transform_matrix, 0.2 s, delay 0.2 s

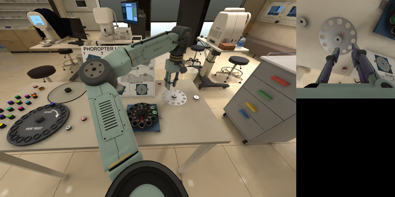R 712 -150 93, -1 1 -100, -33 95 1, 35. Base. Camera 238 -2 435, 72 -2 -69, -3 -100 0
matrix: -0.945 -0.326 -0.012 0.712 -0.326 0.945 0.005 -0.150 0.009 0.009 -1.000 0.093; gripper: 0.035
base: 0.000 0.000 0.000

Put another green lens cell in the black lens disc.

matrix: -0.955 -0.296 0.002 0.807 -0.296 0.955 0.000 -0.184 -0.002 0.000 -1.000 0.079
